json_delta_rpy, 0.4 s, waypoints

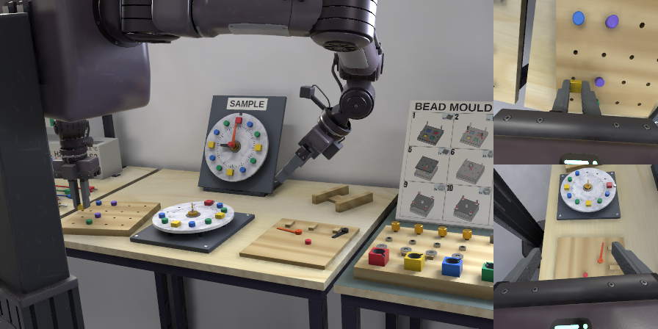R 410 -188 189, -28 64 -72, 92 40 0, 110. L 198 370 57, 0 0 -100, 52 -85 0, 17. Base. Camera -530 -1083 571, 65 71 -27, 73 -68 -7

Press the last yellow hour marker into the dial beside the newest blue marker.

{"right": {"position": {"x": 0.4, "y": -0.3, "z": -0.2}}, "left": {"position": {"x": 50.9, "y": -79.2, "z": 36.8}, "rotation": {"roll": -2.2, "pitch": 4.9, "yaw": -5.3}, "grip": 0.00}, "base": {"forward": 0.1, "left": 0.0, "turn_left": 0.0}}
